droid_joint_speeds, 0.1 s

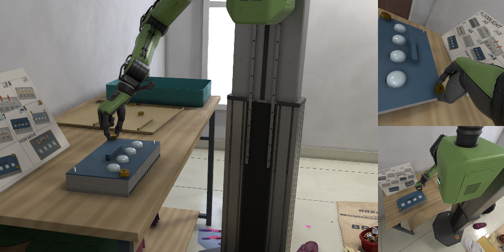R joints -43 50 114 -42 66, 283 -387 69, 1 0 -100, 93 -38 1, 9, tips 7 31 125, 20 65 126, 7 45 69, -10 42 62. Torso joints 843. Base. Camera 1269 363 461, -86 -42 -28, -44 90 2

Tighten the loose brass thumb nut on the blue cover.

[0.01, -0.01, 0.00, -0.01, -0.01, 1.00, 0.007, 0.009, 0.002, 0.000, 0.000, 0.000, 0.000, 0.000, 0.000, 0.000, 0.000, 0.000, 0.000, 0.000, 0.000, 0.00]
